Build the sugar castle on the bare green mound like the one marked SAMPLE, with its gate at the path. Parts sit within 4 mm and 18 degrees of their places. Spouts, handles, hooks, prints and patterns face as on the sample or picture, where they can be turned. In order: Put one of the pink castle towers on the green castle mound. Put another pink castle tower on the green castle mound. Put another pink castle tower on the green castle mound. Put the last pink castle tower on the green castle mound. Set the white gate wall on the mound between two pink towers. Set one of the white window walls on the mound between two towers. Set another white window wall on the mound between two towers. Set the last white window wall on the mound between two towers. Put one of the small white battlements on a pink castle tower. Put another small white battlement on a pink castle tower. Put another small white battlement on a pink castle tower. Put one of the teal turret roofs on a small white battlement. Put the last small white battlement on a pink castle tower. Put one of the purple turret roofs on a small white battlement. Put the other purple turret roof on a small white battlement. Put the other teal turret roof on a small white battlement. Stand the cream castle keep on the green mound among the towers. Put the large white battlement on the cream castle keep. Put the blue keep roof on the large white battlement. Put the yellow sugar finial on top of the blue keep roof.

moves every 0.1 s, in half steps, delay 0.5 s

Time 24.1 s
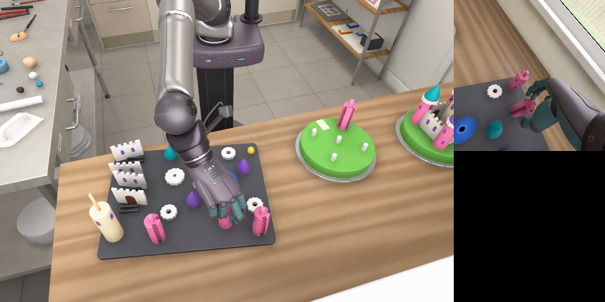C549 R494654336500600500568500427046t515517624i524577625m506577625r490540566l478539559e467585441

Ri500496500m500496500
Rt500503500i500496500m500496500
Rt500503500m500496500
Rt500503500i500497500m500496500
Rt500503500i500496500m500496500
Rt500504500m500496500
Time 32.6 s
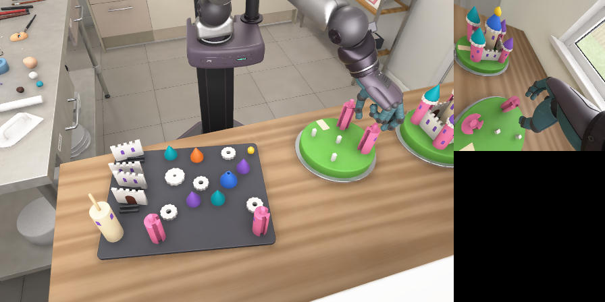C549 R579632381501600499581499441046t515516624i524577625m506577625r490540566l479539560e500558463

R368506443500542500500
R370506443500542500500
R368506443500542500500
R370504443500540500500
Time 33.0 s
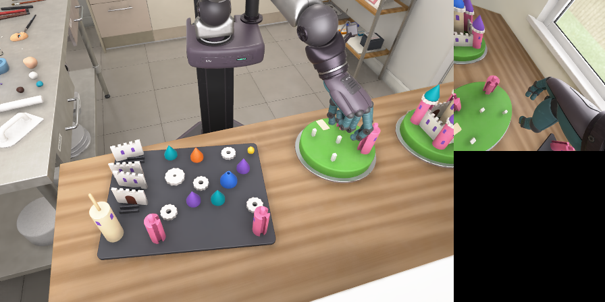C549 R561631373501600499567499426046t515516624i524577625m506577625r490540566l479539560e496555465

R367504441500540500500
R368506443500540502500
R368506443500542502500
R370506443500542500500
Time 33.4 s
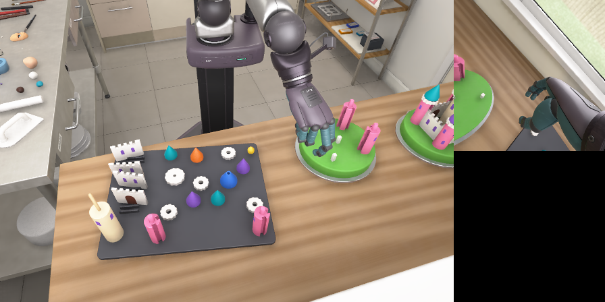C549 R537633363501600499545499411046t515516624i524577625m506577625r490540566l479539560e492555466

R370506443500542500500
R370506443500542500500
R368506443500542500500
R370506443500540500500
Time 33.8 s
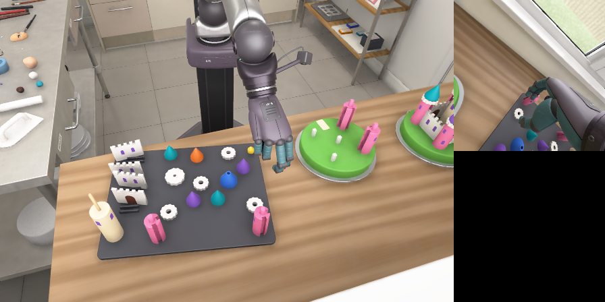C549 R516634353500600499524499403046t515516624i524577625m506577625r490540566l479539560e489557463

R369504441500540502500
R372506443500540502500
R376506447500540502500
R386510452500536500500
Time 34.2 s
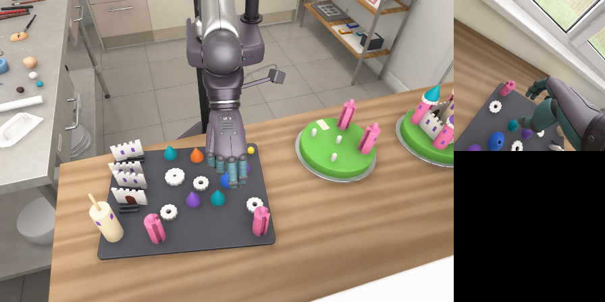C549 R495635344500600500501500400046t515516624i524577625m506577625r490540566l479539560e488561457

R403514459498532500500
R426518469498524500500
R450522479498516500500
R473520490
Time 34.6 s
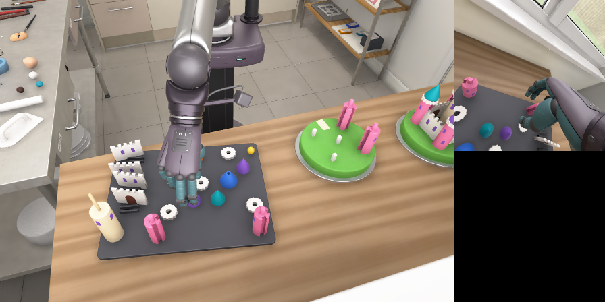C549 R474636335500600500478500402046t515516624i524577625m506577625r490540566l479539560e484570448

R486514497
hold
hold
hold
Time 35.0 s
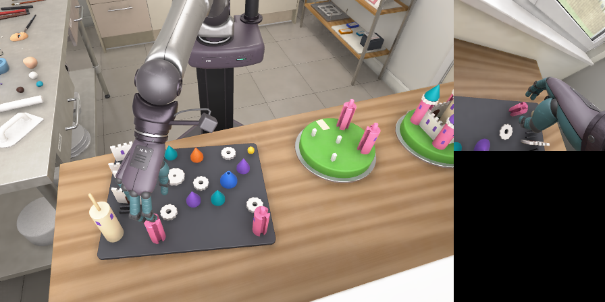C549 R458639328500600500462500407046t515516624i524577625m506577625r490540566l479539560e481579442

hold
hold
hold
R500514502500506500500
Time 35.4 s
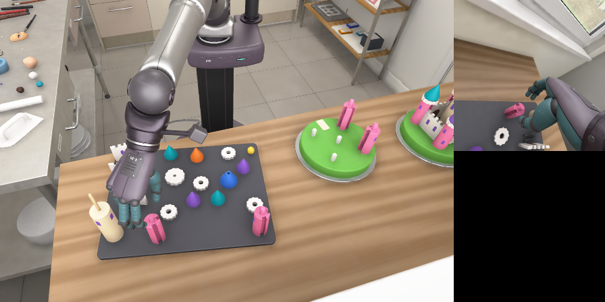C549 R456641327500600500460500408046t515516624i524577625m506577625r490540566l479539560e480581441

R502532502500512500500
R502552502500514500500
R500560502500512500500
R498556502
R500546502
R500528502
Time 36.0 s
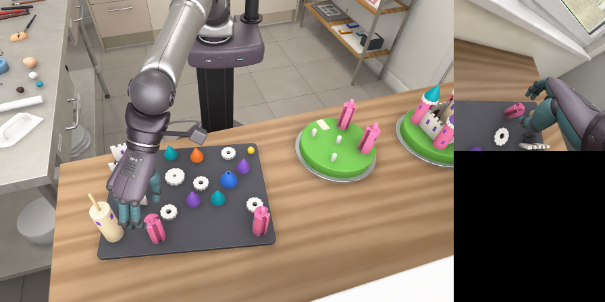C549 R456643327500600500458500409046t515516624i524577625m506577625r490540566l479539560e481582441

hold
hold
hold
hold
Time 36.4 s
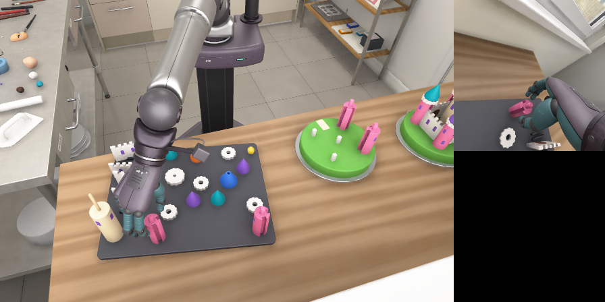C549 R456651327500600500453500412046t515516624i524577625m506577625r490540566l479539560e482584439

Rt500505500i500495500m500495500
hold
Rt500505500i500495500m500495500
Rt500504500i500495500m500495500
Rt500504500i500495500m500495500
Rt500504500i500495500m500495500
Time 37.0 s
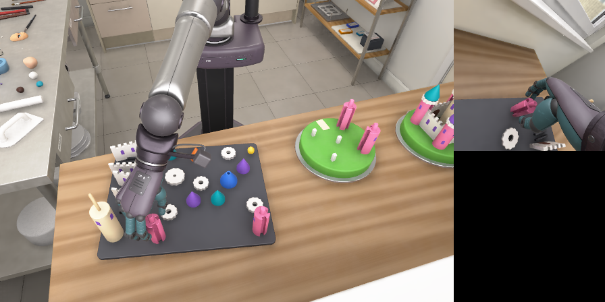C549 R456654327500600500453500412046t515516624i524577625m506577625r490540566l479539560e483585439

Rt500504500i500495500m500495500
Rt500499500i500497500m500500499
Rt500507498i500497499m500497498l500500499
Rt501515497i499495499m500495498r500500497l500500498
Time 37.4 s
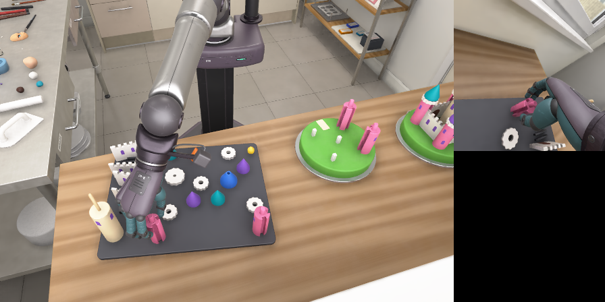C549 R456654327500600500453500412033t515522624i524570625m506570625r490540566l479539560e483585439

Rt502517496i499494498m500493498l500500497
Rt501512497i499495498m500495498r500500497l501500497
R500490502500498500500m499494498r500500497
R502474504500494500500l501501498
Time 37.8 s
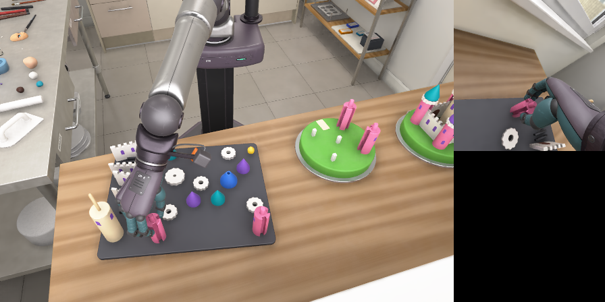C549 R456654327500600500453500412030t515523625i524566626m506568625r490540566l479539560e483585439

R517456511500488500500r500500497l500500498
R538444521500478500500
R569444535500468500500i499494499r499500497l500500498
R594452547500460500500t501514497i499493499m500493498l500501498
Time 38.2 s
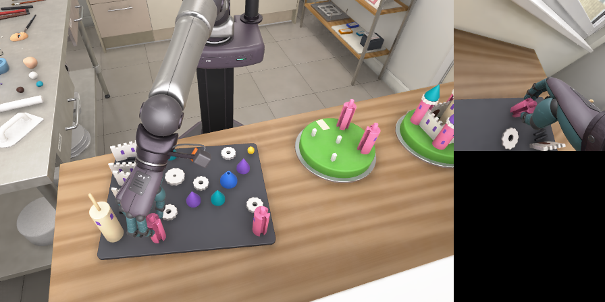C549 R456654327500600500453500412027t515525624i524567625m507567625r491540562l479539556e483585439

R614462556500456500500t501515496i499492498r500501498l500501498
R625472561500452500500t501516496m500492498
R629480563500450500500r500501499l500501499
R631484565500450500500r499501499
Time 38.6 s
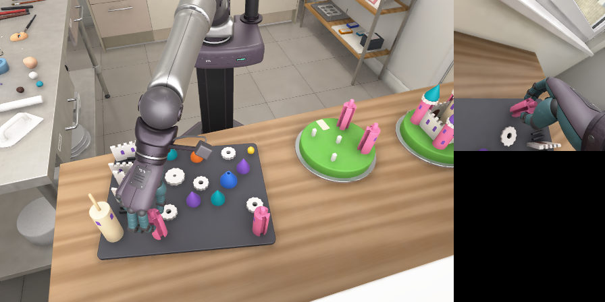C549 R459648329500600500460500408027t515525624i524567625m506567625r491540559l479539554e483578442

R631486565500450500500m500492497l500501499
R631486565500450500500
R631486565502450498500r500502499
R631484563502450498500
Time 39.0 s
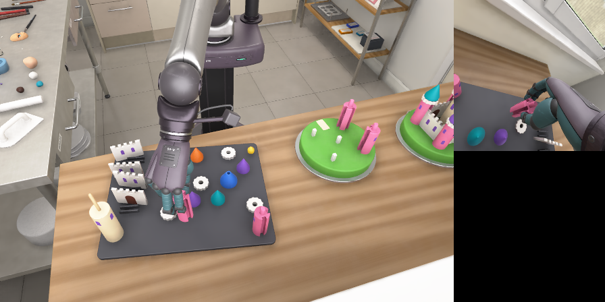C549 R478642337500600500484500401026t515525624i524566625m506567625r490541557l479540552e486567451

R629484563500450498500
R629486565500450500500
R629484565500452500500
R631486565500452500500
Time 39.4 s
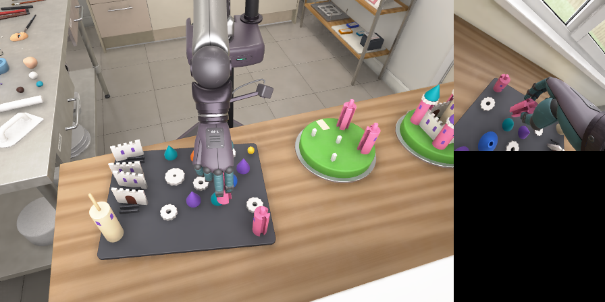C549 R499640347499600500512500401026t515525624i524566625m506567625r490542556l478541551e486560458

R629486565500450498500
R629486563500450498500
R627486563502450498500
R625486561500452500500
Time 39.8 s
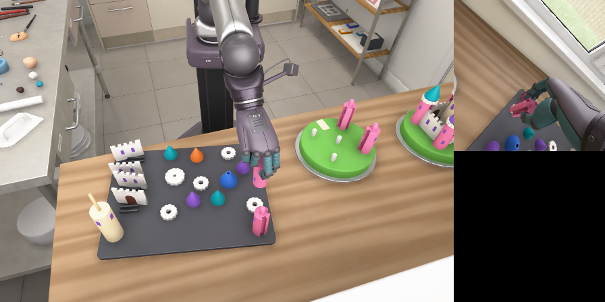C549 R520638356499600500539500408026t515525624i524566625m506567625r490543556l478541551e487557462

R614490556500456500500
R598496551500462500500
R575504541500472498500
R552512528500480498500
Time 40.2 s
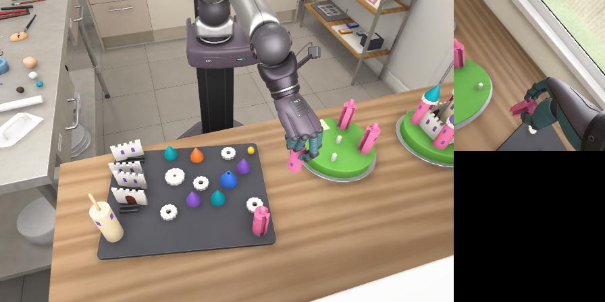C549 R542636366500600500562500422026t515525624i524566625m506567625r490543556l478541551e488557462

R531512518
hold
hold
hold
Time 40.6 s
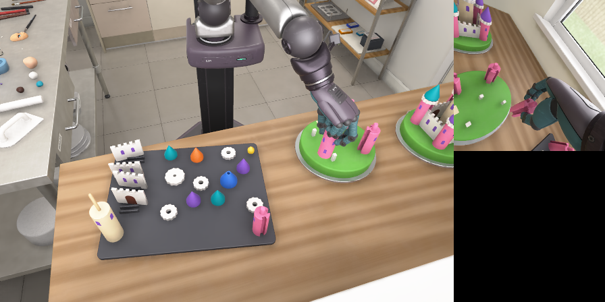C549 R560635374499600500579501439026t515525624i524566625m506567625r490543556l478541551e492559460

hold
Rr500498501
hold
R498498502
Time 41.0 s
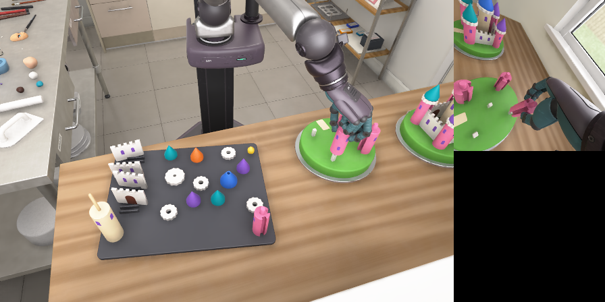C549 R566637377500600500583500444026t515525624i524566625m506567625r490543556l478541551e493560459

Rr500498501
hold
Rr500498501
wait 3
R496502504498502500500
R494508504496502502500
R494514506
R496518504496502500500
R498520502
R498522502
